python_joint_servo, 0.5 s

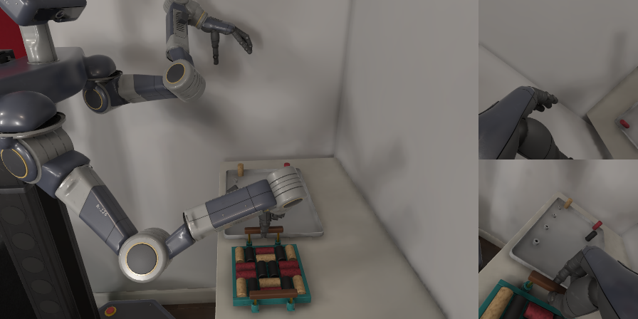R joints 25 57 -36 60 72 -102 -68, 545 -150 927, -9 4 -100, 3 100 4, 1, tips 15 35 124, 16 58 125, 7 45 63, -10 43 56, -22 42 51. L joints -22 105 43 98 -54 -115 -64, 490 304 1288, 31 8 -95, -95 12 -30, 96, tips 15 12 123, 21 -106 124, 4 -106 125, -13 -107 122, -28 -104 102. Torso joints 577. Base. Camera 464 -827 1471, 3 89 -45, 100 -5 -2
right.servo_j([0.429, 0.990, -0.631, 1.045, 1.253, -1.772, -1.190])
right.gripper.move(0.001)
right.move_thumb(0.015, 0.035, 0.124)
right.move_index(0.016, 0.058, 0.125)
right.move_middle(0.007, 0.045, 0.063)
right.move_ring(-0.010, 0.043, 0.056)
right.move_little(-0.022, 0.042, 0.051)
left.servo_j([-0.385, 1.829, 0.747, 1.714, -0.938, -2.011, -1.112])
left.gripper.move(0.096)
left.move_thumb(0.015, 0.012, 0.123)
left.move_index(0.021, -0.106, 0.124)
left.move_middle(0.004, -0.106, 0.125)
left.move_ring(-0.013, -0.107, 0.122)
left.move_little(-0.028, -0.104, 0.102)
torso.move(0.577)
base.move(0.000, 0.000, 0.000)

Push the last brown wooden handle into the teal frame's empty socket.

right.servo_j([0.430, 0.970, -0.637, 1.035, 1.242, -1.754, -1.214])
right.gripper.move(0.000)
right.move_thumb(0.017, 0.055, 0.117)
right.move_index(0.020, 0.036, 0.116)
right.move_ring(-0.011, 0.043, 0.056)
right.move_little(-0.021, 0.041, 0.051)
base.move(0.000, 0.000, 0.001)
